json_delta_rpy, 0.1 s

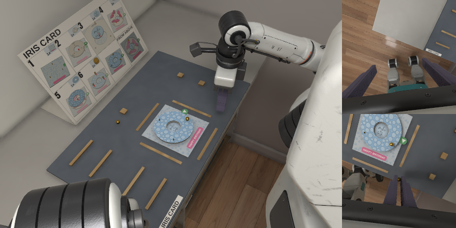R 165 -486 73, 0 -1 -100, -26 -97 0, 9. L 357 18 270, 0 0 -100, 0 -100 0, 128. Base. Camera 292 77 718, 2 -63 -77, -100 -1 -2

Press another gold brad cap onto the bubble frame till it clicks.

{"right": {"position": {"x": 20.9, "y": 12.2, "z": 0.4}, "grip": 0.00}}
